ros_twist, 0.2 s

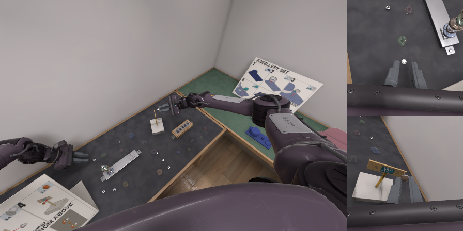R 646 -77 1003, 32 84 -45, 82 -1 57, 13. L 487 383 908, 7 -55 -84, -99 -12 0, 22. Base. Head -15 52. Camera 129 -18 1601, 59 -16 -79, -26 -97 0

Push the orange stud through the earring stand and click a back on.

right_twist: {linear: {x: 0.000, y: 0.000, z: 0.000}, angular: {x: 0.00, y: 0.00, z: 0.00}}
right_gripper: {position: 0.000}
left_twist: {linear: {x: 0.010, y: -0.062, z: -0.070}, angular: {x: 0.04, y: 0.00, z: 0.01}}
left_gripper: {position: 0.022}
cmd_vel: {linear: {x: 0.000, y: 0.000}, angular: {z: 0.00}}
head: {pan: 0.00, tilt: 0.00}
